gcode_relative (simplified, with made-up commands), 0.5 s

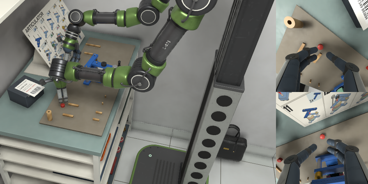R 624 -89 947, -1 0 -100, -26 -97 0, 26, tips 0 -22 145, 12 21 147, -12 21 146. L 587 138 928, 0 -2 -100, 51 -86 2, 22, tips 0 20 145, 12 -19 146, -12 -20 147. Base. Camera 102 1089 1947, 10 -72 -68, -97 -21 8

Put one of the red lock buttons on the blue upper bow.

T1 G91 G1 X1.9 Y0.7 Z-6.1 A0.0 B0.0 C0.0 S26.0
T2 G91 G1 X-0.2 Y0.2 Z0.1 A0.1 B0.0 C0.1 S26.1
